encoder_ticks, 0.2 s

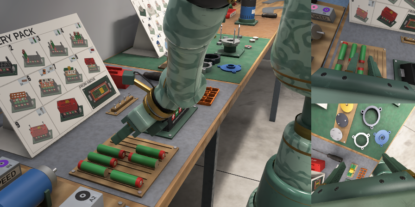R joints 99 43 -117 98 -111 79 -104, 464 -241 204, 0 0 -100, -71 -71 0, 110. L joints 51 77 -110 113 -6 -52 127, 360 415 65, 69 9 -72, 10 -99 -4, 29. Torso joints 458. Base. Camera -82 947 467, 50 -76 -42, -84 -55 0
3172,2540,718,3162,785,2948,865,110,2630,2922,800,3337,1974,1461,3492,29,458,0,0,2048

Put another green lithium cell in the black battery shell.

3172,2540,718,3162,785,2948,865,110,2616,2892,784,3301,1924,1451,3585,29,458,0,0,2048
